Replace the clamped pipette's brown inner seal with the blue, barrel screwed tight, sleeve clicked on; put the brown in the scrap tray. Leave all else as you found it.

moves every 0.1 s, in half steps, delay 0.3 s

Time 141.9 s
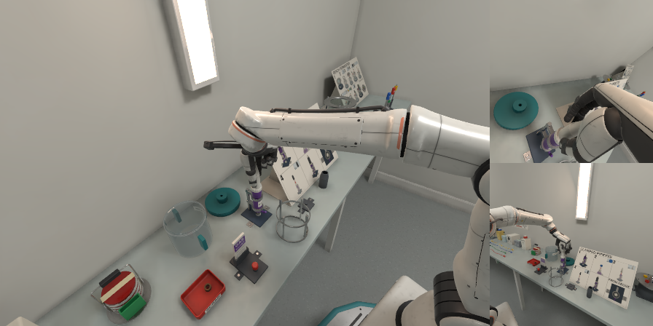C537 R497623393500600499512501599033t521539677i534593678m509594678r486557594l469556585e587551307

Rt501500500i500495500m500499499
Rt500499500i500495500
Ri500495500
Ri500495500
Rt500502500i500499500
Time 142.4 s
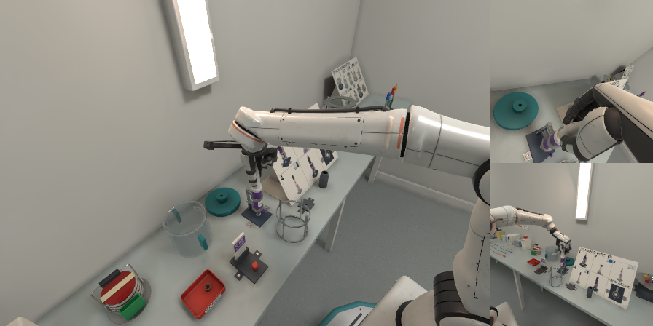C537 R497623393500600500512501599023t521543677i534586678m509588679r486557594l469556585e587551307

Rt502520495i498491497m499491497r500500498l501500498
Rt503533489i497485494m499485494r500500496l501501496
Rt504536486i496483493m499483493r500500496
Rt504537485i496482492m499482492r500500496l501501496
R504496500500506500500r500500496l501501497
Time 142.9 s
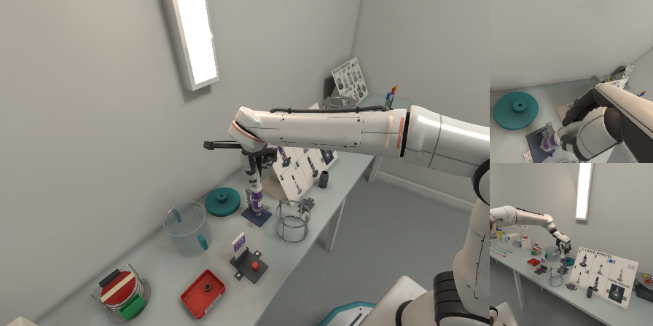C537 R497623393500600499512501599018t521545677i534581678m509588678r486557592l470556583e587551307

R504496500500512500500r500501496l501501497
R504496500500516500500t505541482i496480491m500480490r500501496l500501497
R504496500500518500500t506545479i495478490m500477489r500501496l500501497
R504496500500518500500t508550475i495476489m499475487r500501496l500501497
R504496500500518500500r500501497l500501497
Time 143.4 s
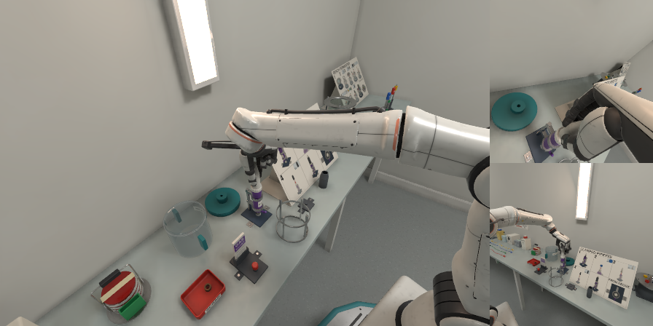C537 R497623392500600500518500598016t520547676i534580678m508588678r486558586l470558577e586552307

R504496500500518500500m499474487r499501497l500501497
R506496502500516500500i493483492m500472486r499502498
R506496502498514500500i494486493
R508496502498514500500
R510496500500512500500
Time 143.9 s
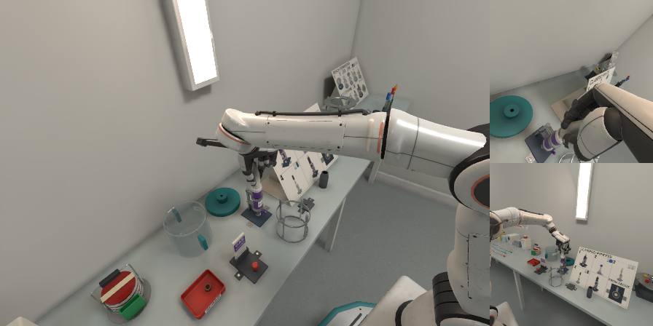C537 R497623392499600500533500594011t518548675i536573675m508589678r486559580l469559573e582553309

R510496500500510500500t513548476m503471485r500501499
R510496500498508500500
R502498500500498500500t508546477m500469484
R502498500
Ri495488494
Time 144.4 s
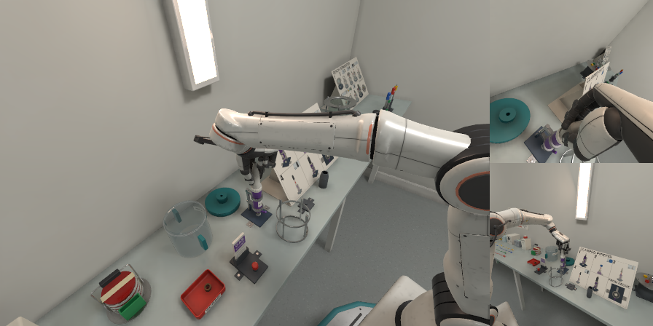C537 R496623392499600500541500591010t521550675i534572675m510591678r486561579l469560572e579554310

hold
hold
R506496500t505533486i497491496m498477489
Rt502510497i500497499m499493498
R506494500t500499500i501500500m501500500
R508494498t500499500i500501500m501501500
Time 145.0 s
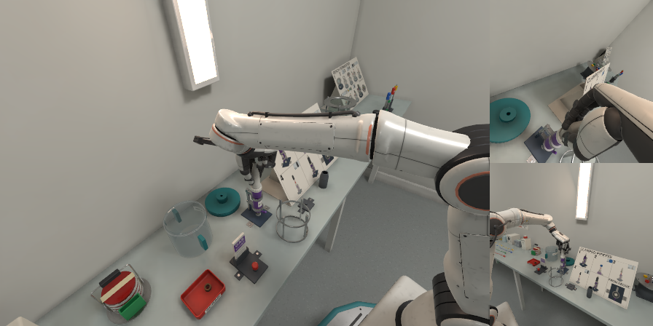C537 R496623393500600500540500592010t521550675i533572675m510591678r486561579l469560572e579554311

R506494498t500499500i500502500m501501500
R506492500t500499500i500503500m500502500
R508492500t500493500i501510500m500505499r500499502l500499502
Rt501487501i500522502m499511499r500498506l500498505
R506496498t501486501i500527502r500498505l502496506
R504494498t500492501i499517502m499504500r500498509l501498507
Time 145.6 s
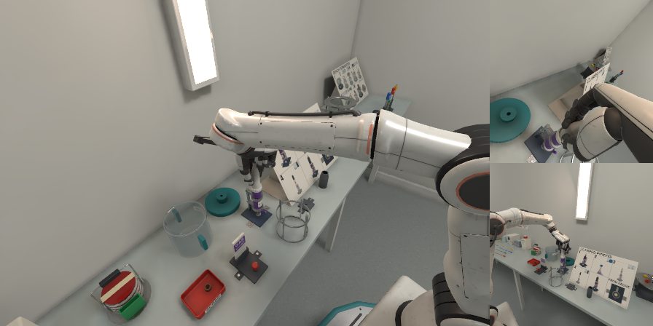C537 R496623392500600500540500592016t521547675i534575675m510594679r486561579l469560572e579554310

R508484500500498500500i499504500m500498500
R510472500500494500500i499497500m500496500r500499506l500500504
R510458500500486500500
R508446498500478500500r500500503l501500502
R506434498500472502500l501500502
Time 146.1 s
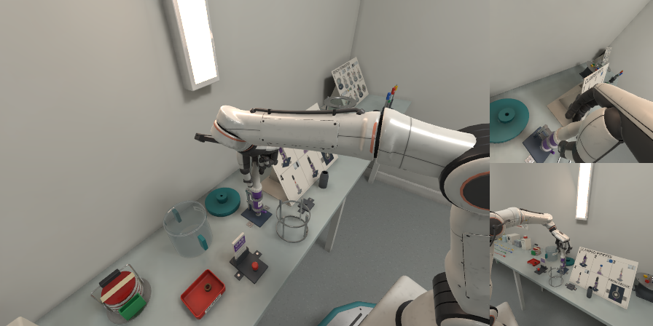C537 R497621393500600500539500592049t521532677i534603678m509603678r486557590l469556581e580554310

R504428498500466502500
R506432496500466504500
R514444493500468506500
R525466485500468512500
R535484475499470520500
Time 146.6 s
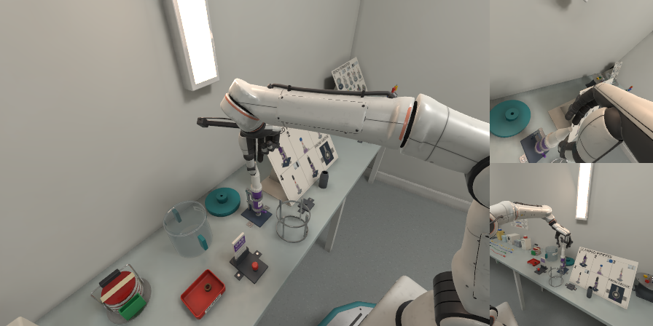C537 R498606392499600500518500598046t521532677i533600678m509601678r486557594l470556584e587552307

R539494471497474522500
R539494473497476520500
R531496479499480516500
R521498487500486512500
R510498492500494508500
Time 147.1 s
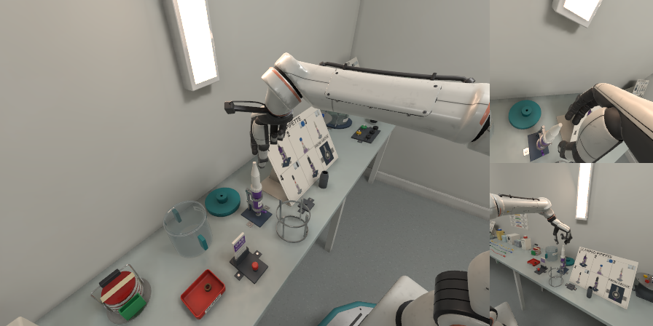C537 R504598388488599497489501599046t521532677i533600678m509601678r486557594l470556584e604549297

hold
hold
hold
hold
R502500500
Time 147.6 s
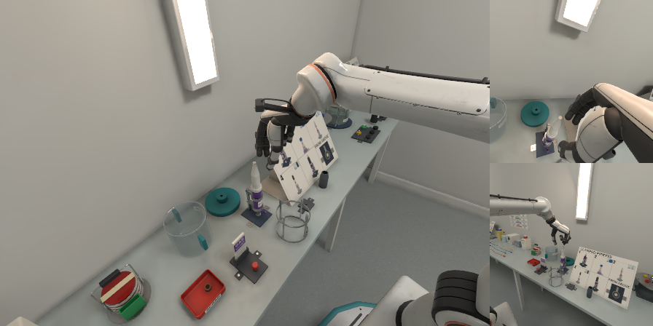C537 R508597384479598495478500597046t521532677i533600678m509601678r486557594l470556584e612549290

hold
R500502500
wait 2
R502498500
hold
Rt500499500i500503501m500499500
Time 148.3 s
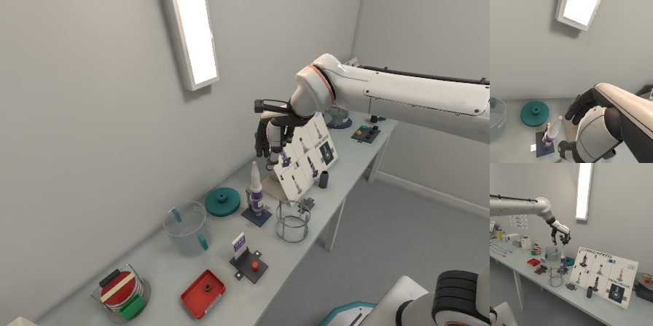C537 R508598384479598495478500597046t521532677i533600678m509601678r486557594l470556584e612549290

Rt500489502i498515503m499489495
Rt500472503i495531503m498466467
Rt501461499i492536499m499466446
Rt501465496i492531495m500481446
Ri494517496m501495469
Ri496507498m501499485
Rm501499492
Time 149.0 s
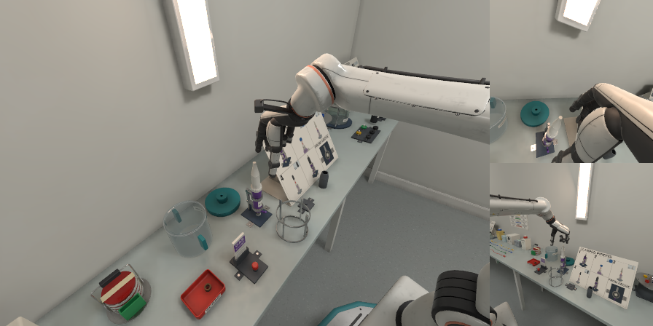C537 R508598384479598495478500598081t521498678i527637680m507564631r486557594l470556584e612549290

hold
R512502506t500510501i500495501
R529510515500504504500t500516502i500490502
R553520528500506510500t500515501i500486502
R575528539499508514500t499511500i499486501
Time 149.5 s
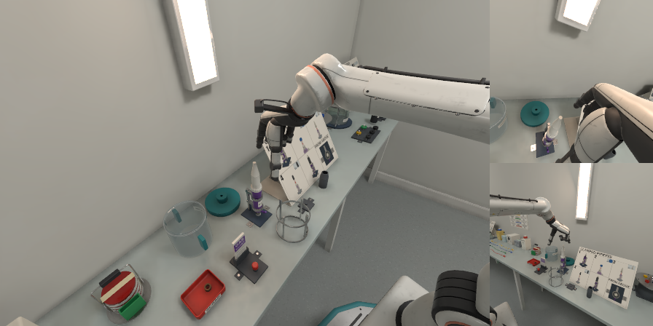C537 R508598384479598495478500597099t522485675i522648676m509562606r486557594l470556584e612549290

R586530545499510516500t500510500i500488500
R590532549499512516500t500512500i500490500
R592536549499514514500t500512500i500490500
R594538551499514514500t500510500i500489500
R590536549501512514500t500509500i500490500
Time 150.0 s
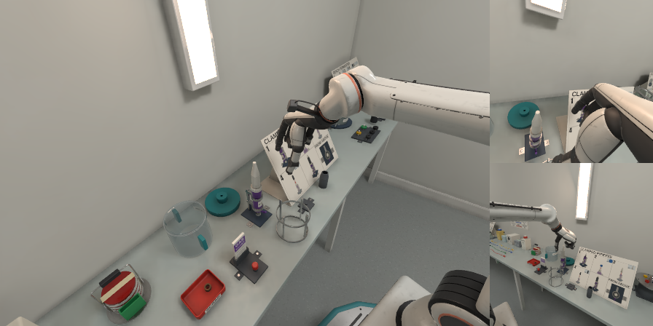C537 R524604394468595496484499599066t522507677i521627678m509562606r486557594l470556584e616550283

R592536549501512514500t500509500i500489500
R592538549501512514500t500502499i500496499m500500499
R590542549499514514500t501520497i502478497m500500496r500500497l500500498
R584550545499512514500t500501500i500497500m499500500r499500500l500500501
R580560543499512514500t500505500i500495500m500500501r499500500l500500501
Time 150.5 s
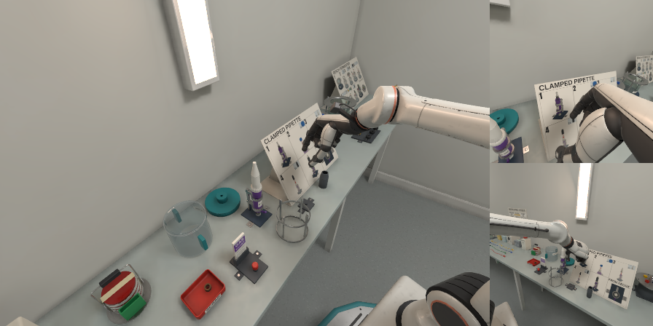C537 R548614408454589499495498600041t522523677i521610678m509562606r486557594l470556584e612551277

R577570541502512512500t499494501i499508501r500500501
R571574539502510512500
R567576534500510510500
R561572534500510510500
R549560528500508508500t500499500
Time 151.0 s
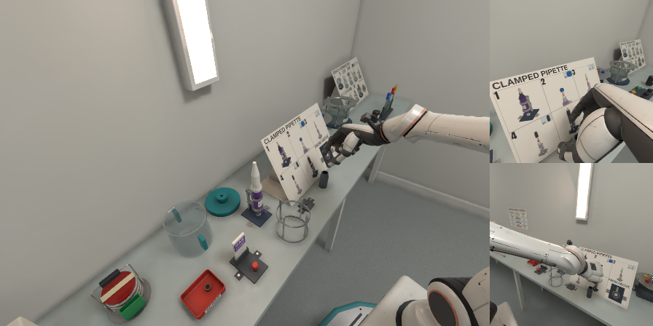C537 R570629421443582504505499600032t521529676i522604678m509562605r486557594l469556584e606549285

R537546519500506506500
R522526511
hold
hold
hold
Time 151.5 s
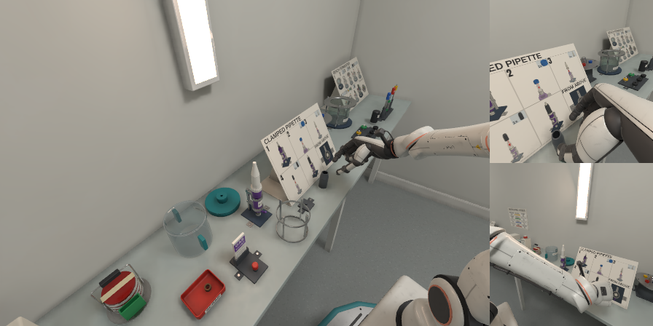C537 R583645429436577507512501599036t521527676i522606678m509562605r486557594l469556585e607549302

R498500498
R496508500t500503500i500498500
R488520500t501509499i501492499m500500498r500500498l501500498
R480536501t500504500i500497500m499500500r500500499l501500500
R472550503t500498500i500501500m500500501r500500501
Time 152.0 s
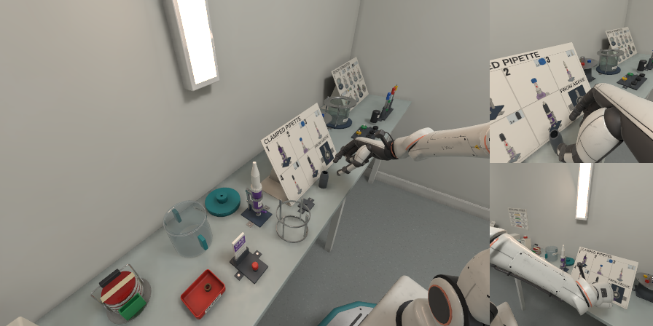C537 R584646429437577507512500599036t521527676i522606678m509562605r486557594l469556585e608549303

R466556503
R466556503i499502500
R470544503
R478530501
R488518500
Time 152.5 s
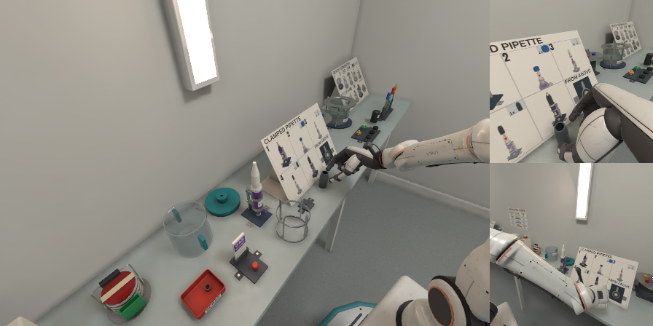C537 R577658430437577507512501599033t521529676i522604678m509562605r486557594l470556584e608550309

hold
hold
hold
hold
hold
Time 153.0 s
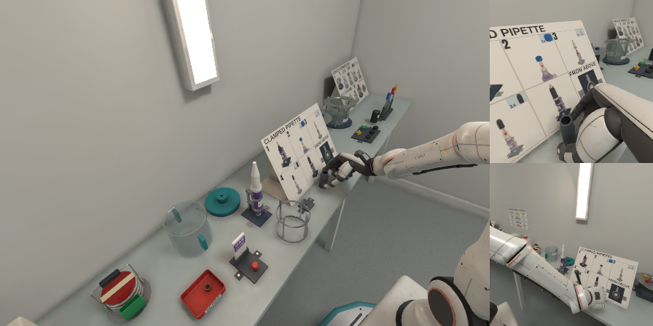C537 R573664430437577507512500599033t521529676i521604678m509562605r486557594l470556584e608551314

R496496500
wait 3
Rt500505500i500496500
hold
Ri500496500
Rt500503500i500496500
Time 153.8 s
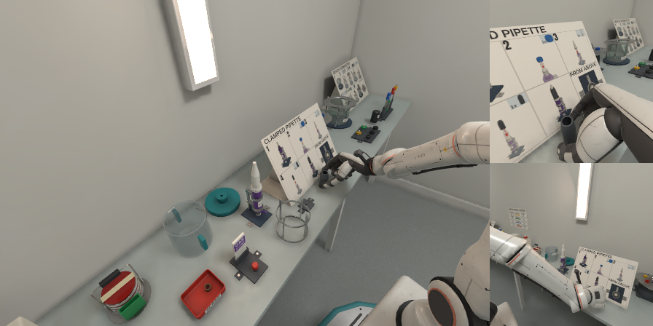C537 R572664430437577507512500599033t521529676i521604678m509562605r486557594l470556584e608551314

Rt500503500i500496500
Rt500503500i500496500
Rt500503500i500496500
Rt500503500i500496500
Rt500503500i500495500
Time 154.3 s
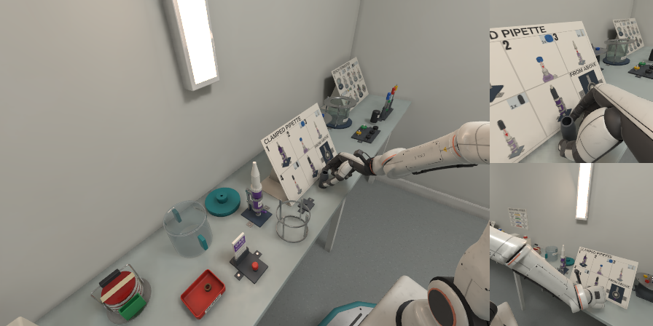C537 R572664430437577507512500599023t522535676i522598678m509562605r486557594l470556584e608551314

Rt499503500i499495500
Rt500504500i500495500
Rt500508498i501491497m500500499r500500499
Rt503529491i505472490m500500496r500500496l500500497
Rt505547480i508456479m500499495l501500496
R500486498t506551477i509452476m500500495r500500496
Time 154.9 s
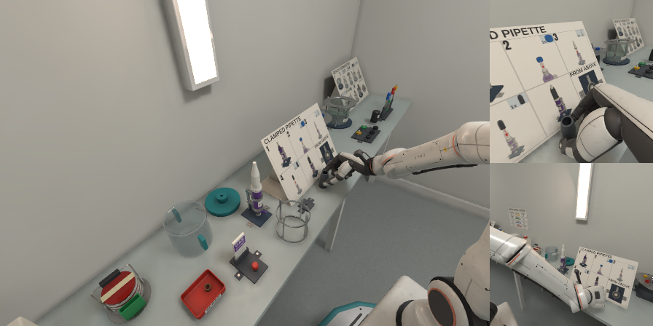C537 R572664430437577507512500599017t521539677i521592679m509562605r486557594l470556584e608551314

R500464498t506551477i509450475m500500495r500500496l501501496
R498438498m500500496r500500496
R492416496m500500496r500501496l500501497
R478408489500498500500m500500496r500501496l500501497
R459404480500496500500t506549478m500500496r500501496l500501497
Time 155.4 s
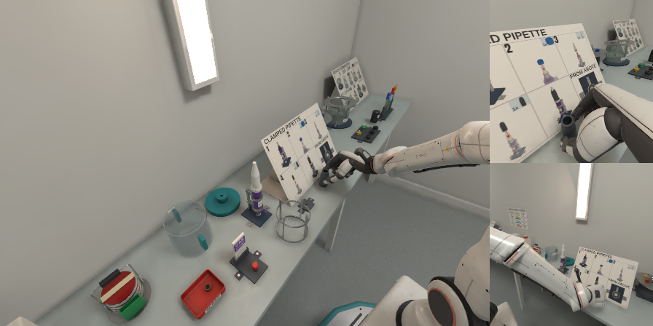C537 R572660430436577508512500599013t521542676i522591678m509562599r486557589l470556580e607550311

R445410472500496500500m500500496r499501496l500501497
R441410470500496500500
R443412470500494500500m500501497r499502498l500501498
R441410472
R441412472498496502500
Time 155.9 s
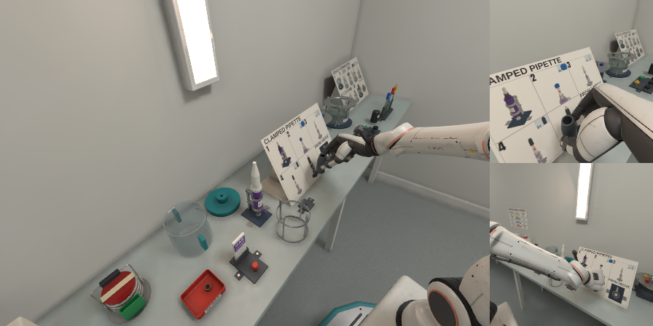C537 R564637426437577507511500599013t521543676i521592678m510562592r486558582l470558574e606549294

R441410470498494502500m500501499r500502499
R441414470
R439418470500494502500
R431432465500494502500
R419454459500494500500
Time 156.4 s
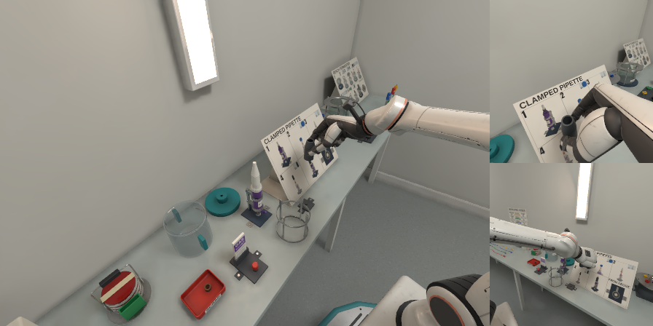C537 R548613418436577505507500600013t521543676i521592678m510563589r486560580l469559573e609550281

R410470455500494500500
R406474453500494502500
R404474452500494502500
R406478453500494502500
R415480459498494502500
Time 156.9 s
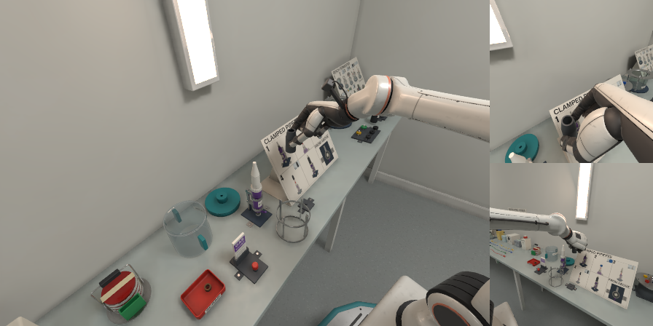C537 R528598407437577502503500600013t521543676i521592678m510564589r486561580l469559572e614551279

R429484463
R449492474500496502500
R467502483
R480506489
hold
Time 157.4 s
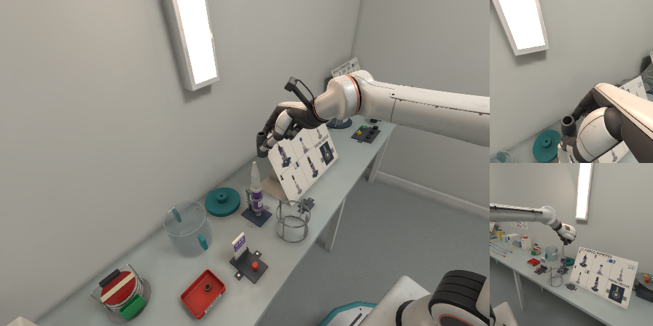C537 R505592395437577499499500600013t521543676i521592678m510564589r486561580l469559572e616550284

hold
hold
hold
R502500500
R504500500
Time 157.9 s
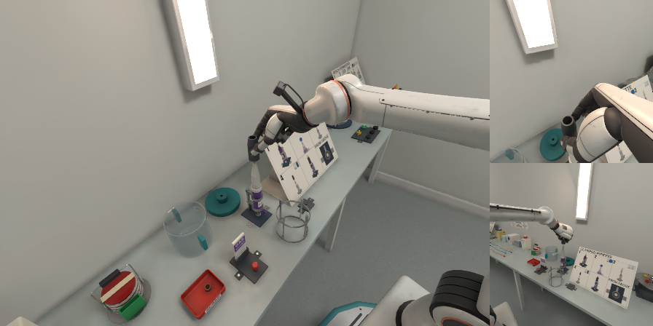C537 R499592393436577499498500600013t521543676i521592678m510564589r486561580l469559572e616550285

R504500500
hold
hold
R500518498
R500536494
R500552494
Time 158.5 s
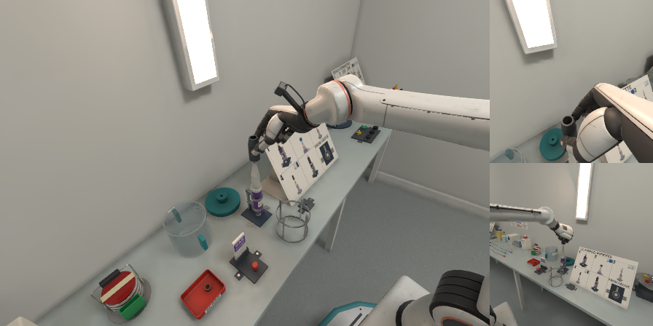C537 R500593393436577499498500600013t521543676i521592678m510564589r486561580l469559572e616550285

R500558496
R502562500
R502562500
R502562500
R502560498
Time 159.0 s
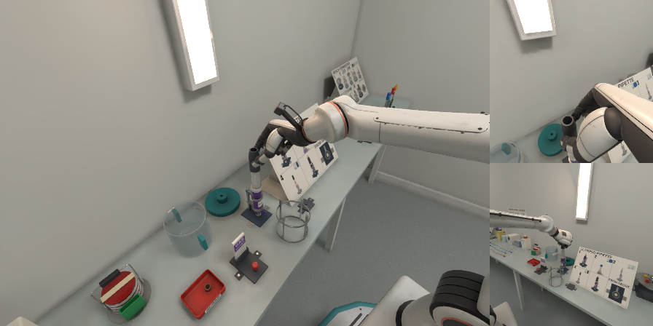C537 R499605392436577499497500600013t521543676i521592678m510564589r486561580l469559572e616550285

R502548498
R502534498t508548478
R502518500
hold
hold
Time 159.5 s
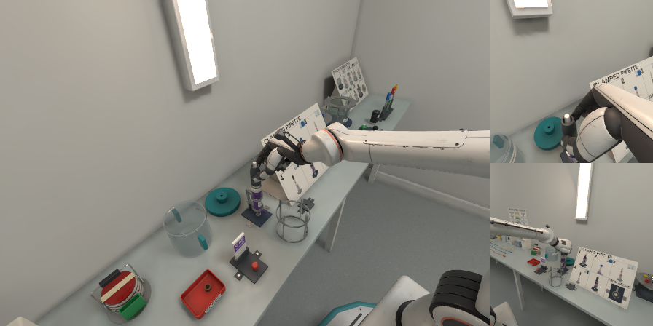C537 R499619392436577499498500600013t521544675i521592678m510564589r486561580l469559572e614549287

R502500498
R502504498
R502508498
R502512498
R502516498
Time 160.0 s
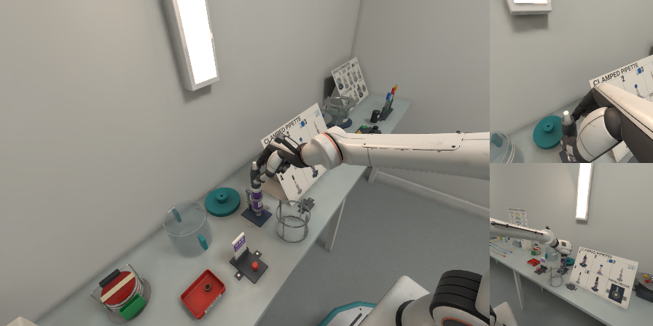C537 R499621392436577499498500600013t522544675i521592678m510564589r486561580l469559572e614549287

R502522498
R502526498
R502530498t504547479i510448474
R500532498t504548478i510448475
R500536498
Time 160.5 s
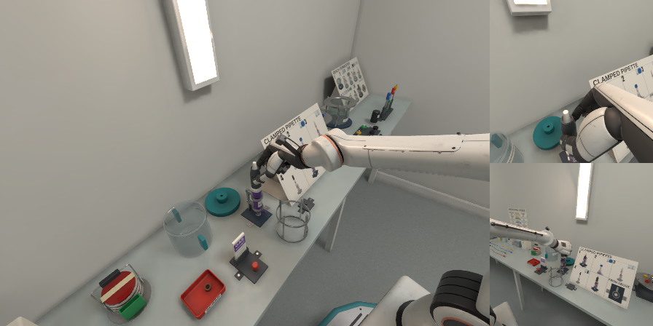C537 R499622392435576500498498600013t524544675i522593678m510564589r486561580l469559572e614549287

R500540498
R498542498
R500500502500500500500
R498496500496500498500
hold
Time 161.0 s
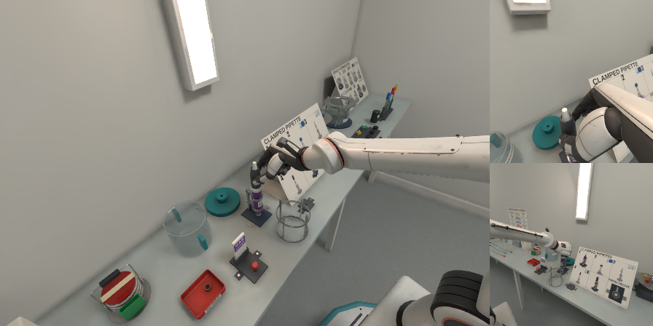C537 R500623392435576500498498600013t527544675i522593677m510564589r486561580l469559572e614549287

hold
hold
hold
R500498498498500498500
R500496498
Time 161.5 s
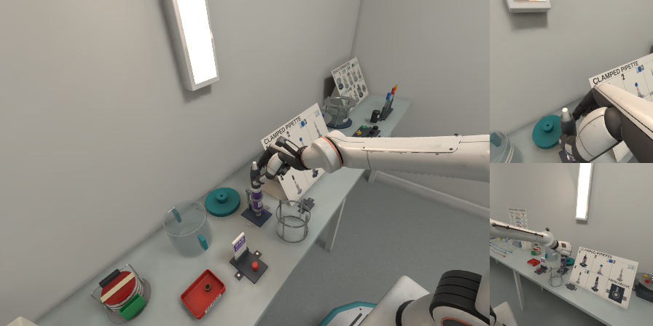C537 R499624392435576499498499600013t526544675i521593677m510564589r486561580l469559572e614549288

R500494498
R500494498
hold
hold
R502498500500500500500
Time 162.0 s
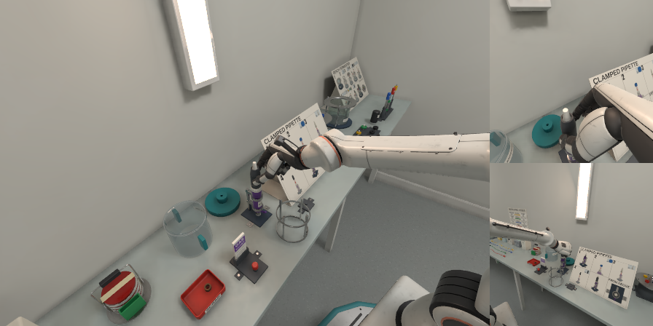C537 R499623392436577499498500600013t525544675i521593677m510564589r486561580l469559572e614549288

hold
Rt505548478i510448475
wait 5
Rt503535487i506462486
Rt501511497i502488497
Rt500499500i500501500
Ri500502500
Rt500499500i500502500r501500500l499500500
Rt500499500i500502500
